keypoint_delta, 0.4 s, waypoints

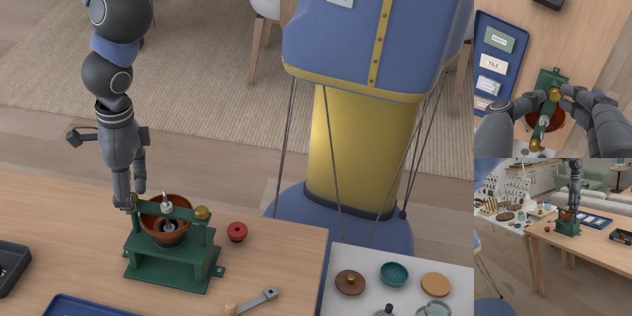R -198 740 724, 0 100 0, -4 0 100, 26, tips 0 -25 176, 15 23 178, -15 23 178. Camera 925, 0 67 74, 100 0 0

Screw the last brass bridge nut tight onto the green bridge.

R502500501529500518471500482t500500500i500500500m500500500
